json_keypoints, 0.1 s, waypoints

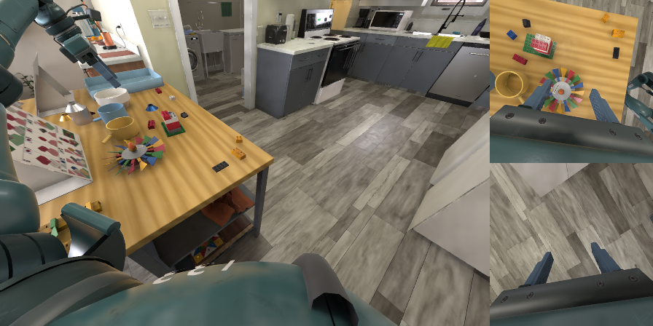R 443 -714 944, 21 -26 -94, -76 -65 1, 73. L 496 615 1124, 30 -19 -93, -57 -82 -1, 73. Base. Head 20 44. Camera 105 27 1298, 68 25 -69, 34 -94 0
{"right": {"points": [417.7, -682.6, 1057.0, 478.5, -683.3, 943.6, 408.2, -743.8, 944.3]}, "left": {"points": [460.0, 638.2, 1236.5, 469.4, 576.7, 1123.8, 522.7, 652.9, 1125.1]}, "base": [0.0, 0.0, 0.000], "head": [0.350, 0.763]}

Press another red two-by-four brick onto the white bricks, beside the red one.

{"right": {"points": [419.1, -681.8, 1057.1, 478.8, -682.5, 943.1, 408.6, -743.1, 944.4]}, "left": {"points": [460.5, 639.1, 1235.1, 469.9, 577.8, 1122.5, 522.8, 653.4, 1123.6]}, "base": [-14.4, -7.5, 0.005], "head": [0.346, 0.763]}
